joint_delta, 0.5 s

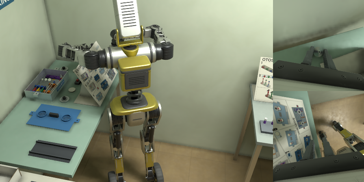R joints 86 8 -83 111 -92 97 -53, 301 40 1021, 0 0 -100, -40 -92 0, 26. L joints 79 35 -107 67 -71 38 -34, 589 171 859, 29 -41 -87, -82 -57 0, 29. Torso joints 461. Base. Camera -1438 293 2105, 78 -17 -61, -23 -97 -1

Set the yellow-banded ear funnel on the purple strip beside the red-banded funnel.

R498500497500497498500500 L591677436641440497653497 T502 B500500500
